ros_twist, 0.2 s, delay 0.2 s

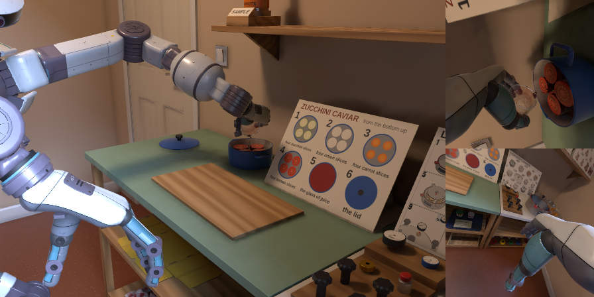R 491 -491 186, 0 0 -100, 100 0 0, 119, tips 21 -14 152, 30 130 154, 6 130 155. L 873 451 148, -18 85 -50, -98 -20 0, 58, tips 22 -16 153, 30 -94 154, 6 -96 155. Base. Camera 608 -1015 543, 11 94 -32, 99 -12 0

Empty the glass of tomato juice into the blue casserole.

right_twist: {linear: {x: 0.000, y: 0.000, z: 0.000}, angular: {x: 0.00, y: 0.00, z: 0.00}}
right_gripper: {position: 0.119}
right_thumb: {thumb_x: 0.000, thumb_y: 0.000, thumb_z: 0.000}
right_index: {index_x: 0.000, index_y: 0.000, index_z: 0.000}
right_middle: {middle_x: 0.000, middle_y: 0.000, middle_z: 0.000}
left_twist: {linear: {x: 0.004, y: -0.007, z: 0.003}, angular: {x: 0.13, y: 0.03, z: 0.00}}
left_gripper: {position: 0.043}
left_thumb: {thumb_x: 0.000, thumb_y: 0.000, thumb_z: 0.000}
left_index: {index_x: 0.000, index_y: 0.000, index_z: 0.000}
left_middle: {middle_x: 0.000, middle_y: 0.000, middle_z: 0.000}
cmd_vel: {linear: {x: 0.000, y: 0.000}, angular: {z: 0.00}}
